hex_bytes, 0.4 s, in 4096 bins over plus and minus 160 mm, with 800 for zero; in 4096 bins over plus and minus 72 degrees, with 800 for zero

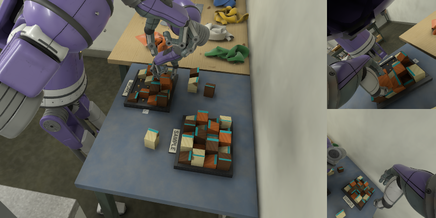R 11 321 505, 0 100 0, 100 0 5, 51, tips 15 14 124, 24 80 126, 6 80 125, -10 40 66. L 2 619 794, 1 100 0, 98 -1 -17, 33, tips 15 -22 124, 23 -70 125, 6 -70 125, -10 -43 56. Base. Camera 730, -1 71 70, 100 1 0

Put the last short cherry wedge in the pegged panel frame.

8008008008008008007818008008008008008008008008008008008008B45968057F980A3EFD01800800800800800800800800800800800800800800800
